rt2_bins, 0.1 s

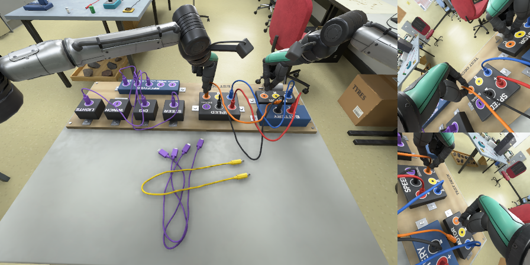R 617 -213 69, 0 -1 -100, 85 53 0, 0, tips 8 46 122, 19 46 124, 7 44 68, -10 41 61, -21 40 55. L 608 -27 75, 1 1 -100, -96 28 -1, 0, tips 12 -38 124, 19 -50 125, 6 -45 63, -10 -42 56, -22 -42 51. Base. Head 0 40. Camera 161 0 401, 64 0 -77, 0 -100 0

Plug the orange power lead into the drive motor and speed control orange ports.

0 128 128 128 128 128 128 255 128 128 128 129 128 128 128 128 128 128 128 129 128 128 128 128 128 128 128 128 128 254 128 128 128 128 128 128 128 128 128 128 128 128 128 128 128 128 128 128 128 128
